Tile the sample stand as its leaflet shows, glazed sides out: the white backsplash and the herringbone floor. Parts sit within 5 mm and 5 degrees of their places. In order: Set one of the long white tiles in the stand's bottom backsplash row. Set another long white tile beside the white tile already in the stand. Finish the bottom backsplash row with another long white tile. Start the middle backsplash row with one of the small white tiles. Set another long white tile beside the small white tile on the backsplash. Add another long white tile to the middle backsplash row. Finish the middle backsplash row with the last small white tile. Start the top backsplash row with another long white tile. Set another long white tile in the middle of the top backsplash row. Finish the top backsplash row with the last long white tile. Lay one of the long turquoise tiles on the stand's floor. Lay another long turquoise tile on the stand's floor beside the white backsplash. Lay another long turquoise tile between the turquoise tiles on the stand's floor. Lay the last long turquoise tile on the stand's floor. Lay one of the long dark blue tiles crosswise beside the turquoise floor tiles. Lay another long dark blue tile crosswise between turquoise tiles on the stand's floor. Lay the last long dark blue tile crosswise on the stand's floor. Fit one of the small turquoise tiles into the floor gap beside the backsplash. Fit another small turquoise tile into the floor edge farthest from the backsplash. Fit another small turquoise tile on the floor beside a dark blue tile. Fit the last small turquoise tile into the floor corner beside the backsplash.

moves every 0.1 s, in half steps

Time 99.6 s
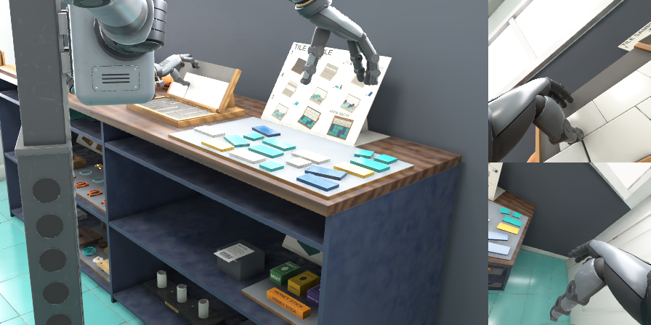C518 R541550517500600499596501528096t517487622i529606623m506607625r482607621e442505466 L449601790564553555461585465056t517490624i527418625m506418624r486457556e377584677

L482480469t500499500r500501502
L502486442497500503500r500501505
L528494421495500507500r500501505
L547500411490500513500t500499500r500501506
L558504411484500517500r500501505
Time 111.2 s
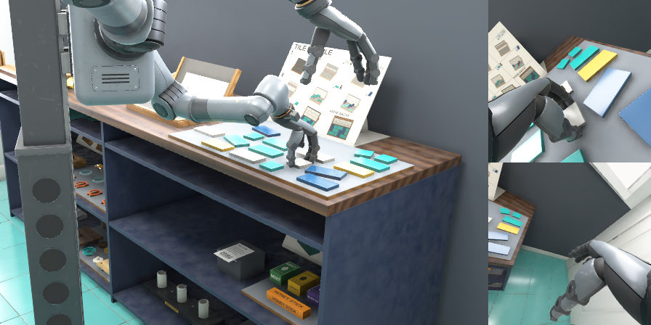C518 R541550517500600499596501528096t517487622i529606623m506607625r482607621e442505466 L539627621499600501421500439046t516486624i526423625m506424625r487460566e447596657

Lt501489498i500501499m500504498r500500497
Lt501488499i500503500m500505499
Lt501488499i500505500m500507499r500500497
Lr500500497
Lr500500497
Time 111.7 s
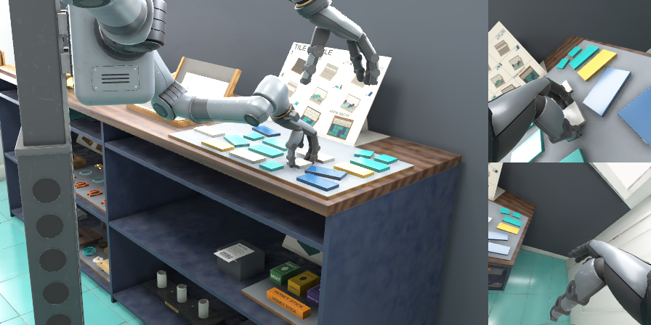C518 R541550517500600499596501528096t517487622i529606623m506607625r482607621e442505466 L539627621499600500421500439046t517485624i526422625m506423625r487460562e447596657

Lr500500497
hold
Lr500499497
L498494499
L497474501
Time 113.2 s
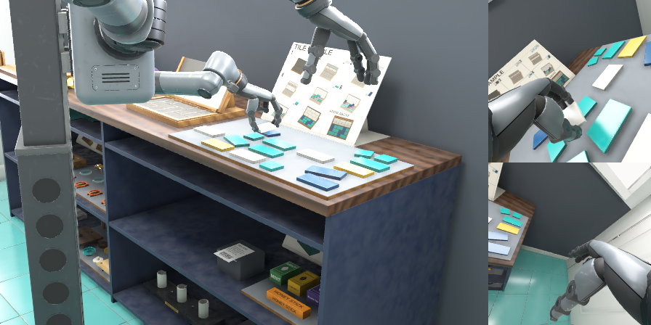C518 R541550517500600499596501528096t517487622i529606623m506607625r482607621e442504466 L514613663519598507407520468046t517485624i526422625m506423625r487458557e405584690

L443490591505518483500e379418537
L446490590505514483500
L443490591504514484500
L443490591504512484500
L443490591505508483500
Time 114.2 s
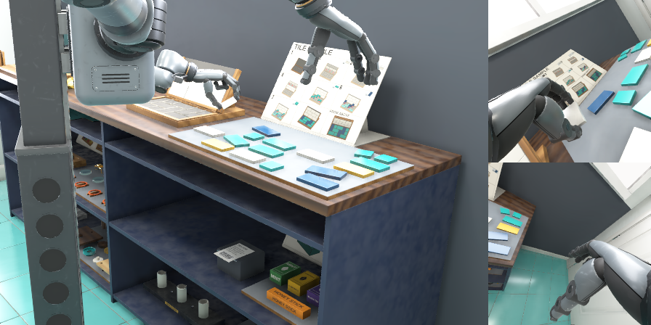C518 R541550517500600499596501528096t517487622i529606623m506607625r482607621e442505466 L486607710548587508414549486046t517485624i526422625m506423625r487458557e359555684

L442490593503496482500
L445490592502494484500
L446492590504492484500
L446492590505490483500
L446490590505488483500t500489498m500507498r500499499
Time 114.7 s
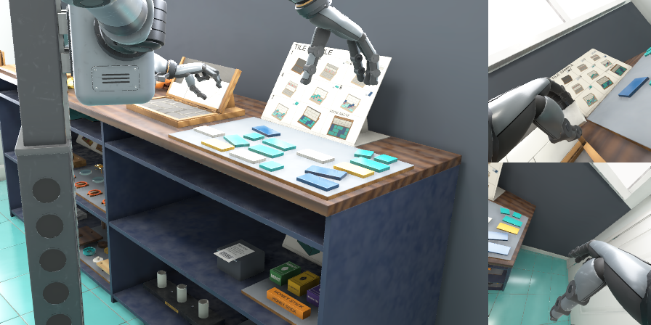C518 R541550517500600499596501528096t517487622i529606623m506607625r482607621e442505466 L469604738562577515425564482046t517485624i526422625m506423625r487458557e355557678

L444490589504486484500
L444492589504482484500
L446492590505480483500
L447492588507480483500
L447492588506478485500
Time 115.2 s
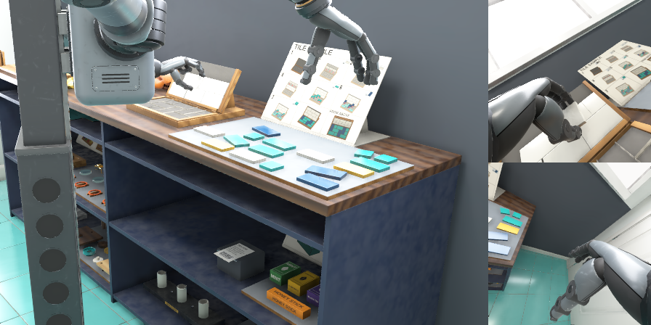C518 R541550517500600499596501528096t517487622i529606623m506607625r482607621e442505466 L455601763569566529439575475046t516485623i526423625m506423625r486457556e357564676

L447492588506474485500
L447490588509472484500
L447492588508472486500
L447492586509472489500
L451494588508476490500
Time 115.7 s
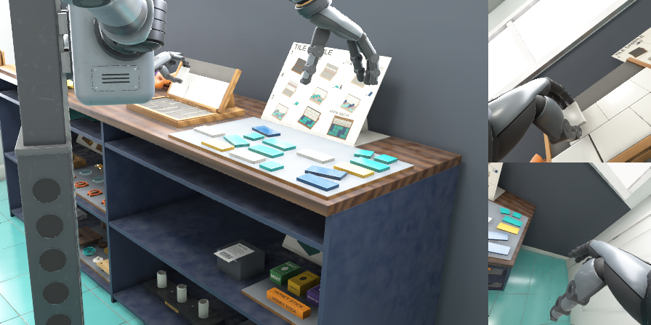C518 R541550517500600499596501528096t517487622i529606623m506607625r482607621e442505466 L440599788567554551457584468046t516485623i526423625m506423625r486457556e365574677

L457496590505484493500
L474500580503490497500
L495508559
L507510535500496500500
L505504513
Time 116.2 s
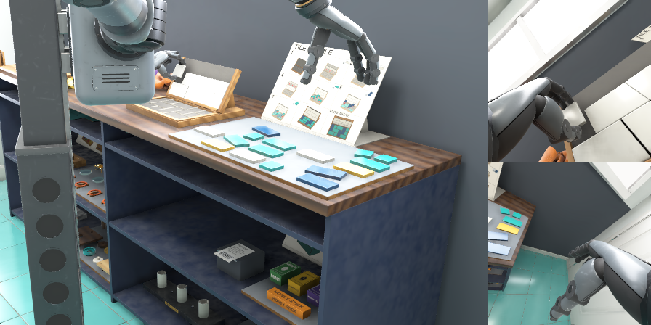C518 R541550517500600499596501528096t517487622i529606623m506607625r482607621e442505466 L436600804565551556461586467046t516485623i526423625m506424625r486457556e377573689

L501500503
L500500500
hold
hold
hold
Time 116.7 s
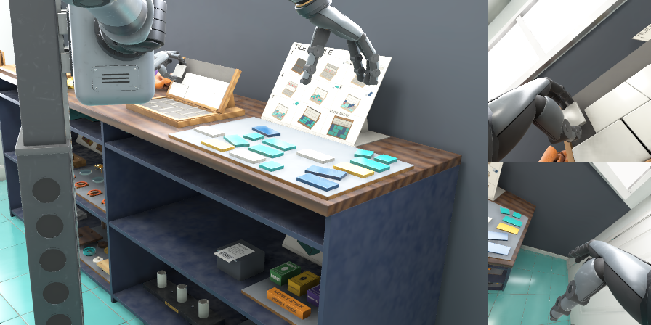C518 R541550517500600499596501528096t517487622i529606623m506607625r482607621e442505466 L436600804565551556461586466046t516485623i526423625m506424625r486457556e378573689

hold
hold
L506504500
L514510503
L516510509
L513508510t501492500i500503500m500505499
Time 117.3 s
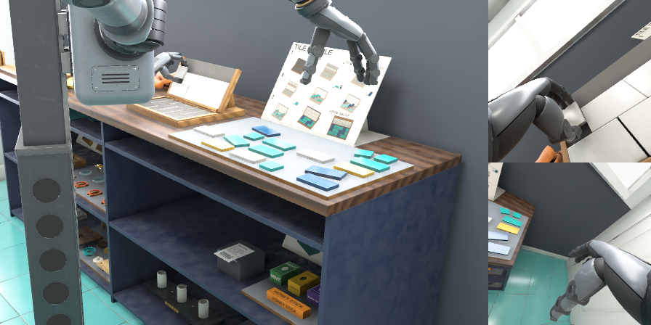C518 R541550517500600499596501528096t517487622i529606623m506607625r482607621e442505466 L438602805565551556461586466046t516485623i526423625m506424625r486457556e381574690

L507504505t500497500i500501500m500502500
Lt500501500i500499500m500499500
Li500498500
Lt500501500i500498500m500498500
Lt500502500i500497500m500497500
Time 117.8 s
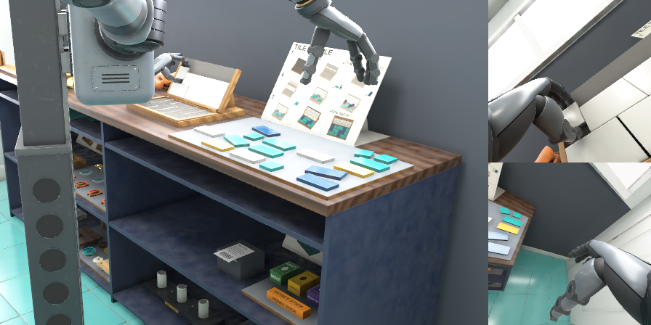C518 R541550517500600499596501528096t517487622i529606623m506607625r482607621e442505466 L439602806565551556461586467049t516487623i526421625m506422625r486457556e382574691

Lt500503500i500497500m500497500
hold
L500500500
hold
hold
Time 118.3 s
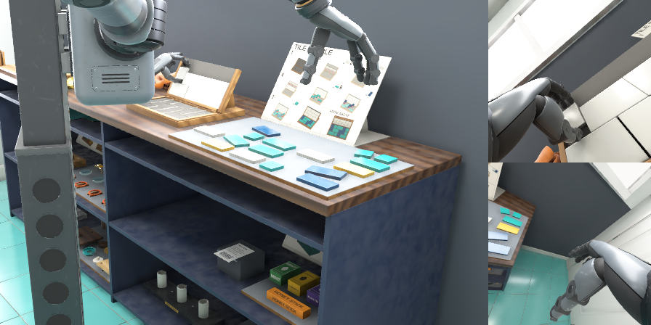C518 R541550517500600499596501528096t517487622i529606623m506607625r482607621e442505466 L439602806565551556461586467054t516489623i527418625m506419625r486457556e382574691

L496500505t500502500
L491500507
L488498508t500502499
L489498506
L486496503
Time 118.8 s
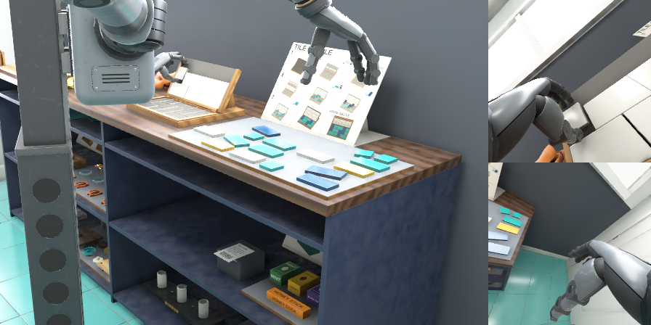C518 R541550517500600499596501528096t517487622i529606623m506607625r482607621e442505466 L437602807565551556461586467055t517490623i527418625m506419625r486457556e383573692

L484494496
L481486484t500499501
L482482469i500498500m500498500r500501503
L504486443499502502500r500501505
L531494420498504504500r500501505
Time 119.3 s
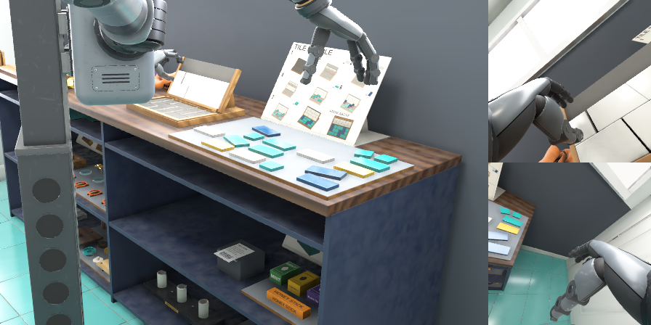C518 R541550517500600499596501528096t517487622i529606623m506607625r482607621e442505466 L434599800565552556460585466057t517490623i527417625m506418625r487458559e373573685

L548498414495508507500r500501505
L559504414493512508500r500501505
L563508415491514511500r500501504
L563508415490516513500r500501503
L565508414489516515500
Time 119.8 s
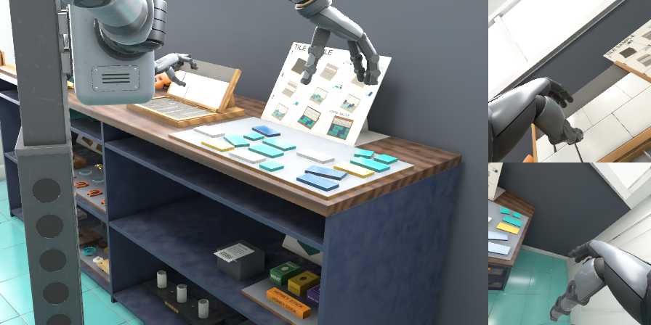C518 R541550517500600499596501528096t517487622i529606623m506607625r482607621e442505466 L448600779564560547451580465057t517490624i527417625m506417625r487459565e362574674

L563508415489514515500
L565508414489512515500
L565508416489510515500
L563508414491510516500
L563508415492510514500
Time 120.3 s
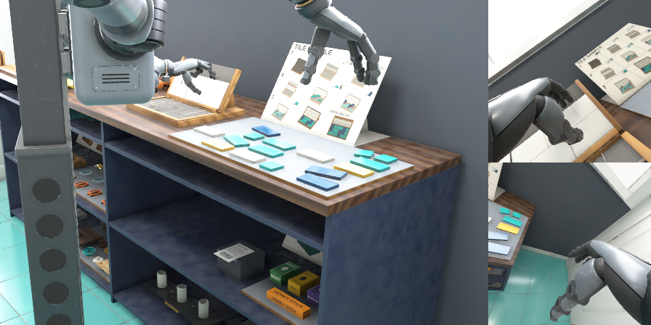C518 R541550517500600499596501528096t517487622i529606623m506607625r482607621e442505466 L467603753558574533435567464057t517490624i527417625m506417625r487460567e358571672

L565508414491508516500
L565508416491506516500
L563508415491504516500
L563508414491504516500
L565508414491502516500e527506528
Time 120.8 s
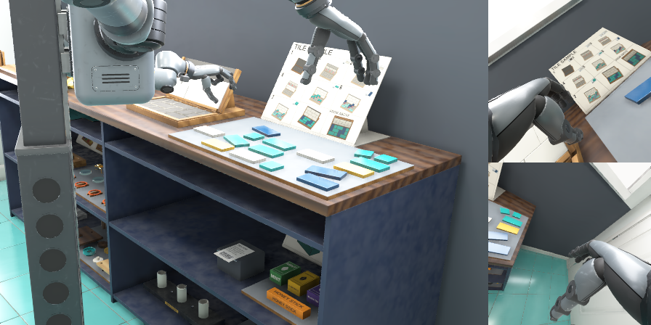C518 R541550517500600499596501528096t517487622i529606623m506607625r482607621e442505466 L482606731549584525425555463057t517490624i527417625m506417625r487460567e361571675

L565508414491502516500e537512532
L565510416491500516500e546520530
L563510414491498516500e557526530
L563508414491498516500
L565508414491496516500
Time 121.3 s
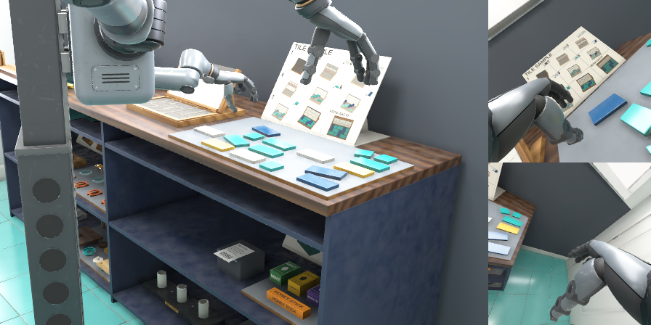C518 R541550517500600499596501528096t517487622i529606623m506607625r482607621e442505466 L501609705534592518418539458057t517490624i527417625m506417625r487460567e375578683

L565508414491496516500
L565510414491494516500
L565510414491492518500
L563508415491492518500
L563510414489490515500
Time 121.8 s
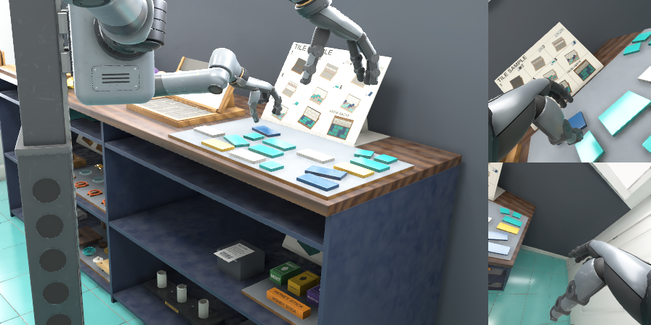C518 R541550517500600499596501528096t517487622i529606623m506607625r482607621e442505466 L518612682518598512416522450057t517490624i527417625m506417625r487460567e403590683

L565510414489488515500e614528469
L565510414489488515500e615520463
L566510412489488515500e612514453
L563510414490488513500
L563508415491488511500
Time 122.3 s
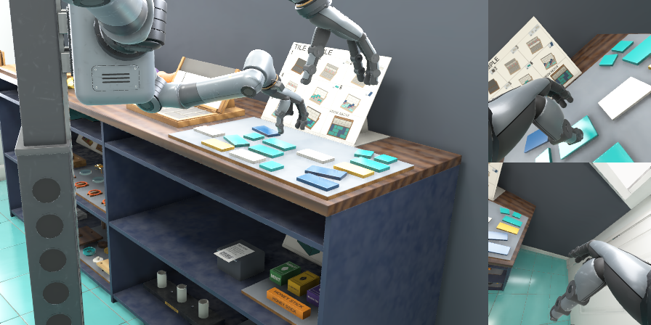C518 R541550517500600499596501528096t517487622i529606623m506607625r482607621e442505466 L536615658504600504421505439057t517490624i527417625m506417625r487460567e433595672

L560512417493490508500
L556516421494492504500
L540522445497496503500
L524526469
L510520487
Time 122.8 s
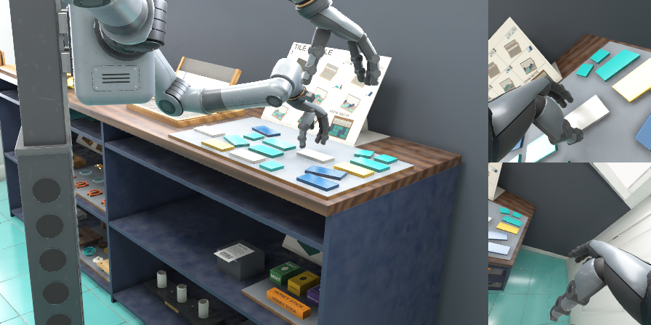C518 R541550517500600499596501528096t517487622i529606623m506607625r482607621e442505466 L548620640498600500425499434057t517490624i527417625m506417625r487460567e449594659

hold
L499502502
hold
hold
hold
hold
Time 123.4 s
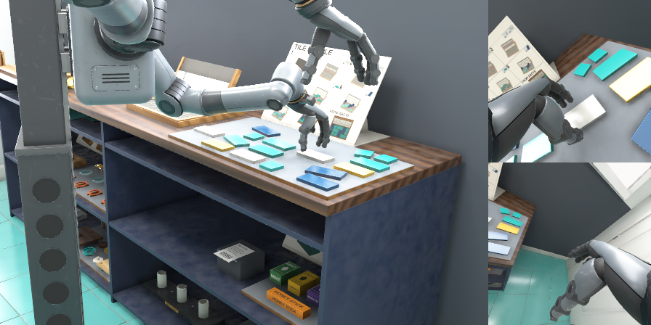C518 R541550517500600499596501528096t517487622i529606623m506607625r482607621e442505466 L549621640499600500425499434057t517490624i527417625m506417625r487460567e449594658

L500512504
L502526505
L503530503
L502526501e495502507
L500516500
